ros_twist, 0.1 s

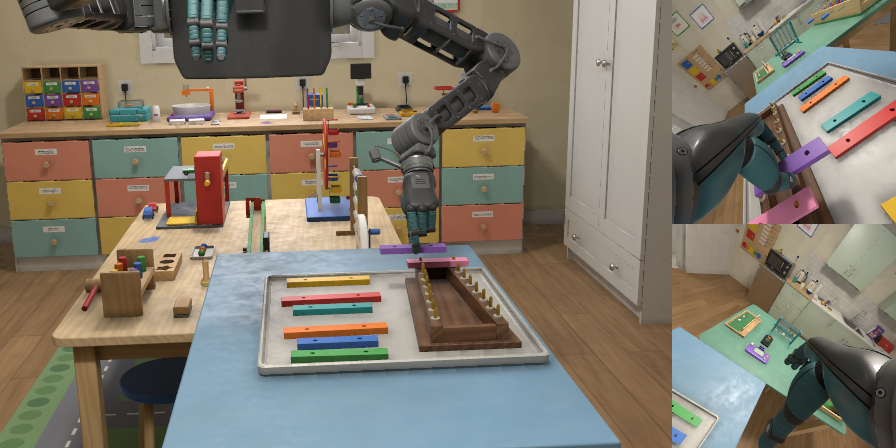R 625 -27 498, 0 0 -100, 100 0 0, 96, tips 15 -12 123, 21 106 124, 4 106 125, -13 107 122. L 311 303 110, 1 0 -100, -100 1 -1, 11, tips 15 -29 125, 15 -65 126, 7 -45 62, -10 -43 56. Camera 1924 67 555, -97 5 -24, 6 100 -2

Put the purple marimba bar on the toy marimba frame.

right_twist: {linear: {x: 0.000, y: 0.000, z: 0.000}, angular: {x: 0.00, y: 0.00, z: 0.00}}
right_gripper: {position: 0.096}
right_thumb: {thumb_x: 0.000, thumb_y: 0.000, thumb_z: 0.000}
right_index: {index_x: 0.000, index_y: 0.000, index_z: 0.000}
right_middle: {middle_x: 0.000, middle_y: 0.000, middle_z: 0.000}
right_ring: {ring_x: 0.000, ring_y: 0.000, ring_z: 0.000}
left_twist: {linear: {x: 0.024, y: 0.133, z: -0.040}, angular: {x: -0.03, y: 0.01, z: 0.03}}
left_gripper: {position: 0.000}
left_thumb: {thumb_x: 0.000, thumb_y: 0.000, thumb_z: 0.000}
left_index: {index_x: 0.000, index_y: 0.000, index_z: 0.000}
left_middle: {middle_x: 0.000, middle_y: 0.000, middle_z: 0.000}
left_ring: {ring_x: 0.000, ring_y: 0.000, ring_z: 0.000}
